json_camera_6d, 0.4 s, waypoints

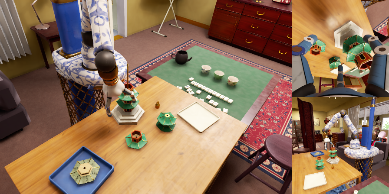R -127 23 891, 6 59 80, 43 -74 51, 126, tips 0 -71 146, 61 35 147, -62 36 147. Base. Camera 757, 5 -76 -64
{"arm": {"position": [-0.127, 0.023, 0.891], "rotation": [-0.900, -0.315, 0.301, 0.431, -0.741, 0.514], "gripper": 0.126, "thumb": [0.000, -0.071, 0.146], "index": [0.061, 0.035, 0.147], "middle": [-0.062, 0.036, 0.147]}, "base": [0.000, 0.000, 0.000]}

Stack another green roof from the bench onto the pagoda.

{"arm": {"position": [-0.102, 0.084, 0.834], "rotation": [-0.826, -0.400, 0.397, 0.563, -0.542, 0.624], "gripper": 0.120, "thumb": [0.000, -0.068, 0.147], "index": [0.058, 0.034, 0.147], "middle": [-0.058, 0.034, 0.147]}, "base": [0.000, 0.000, 0.000]}
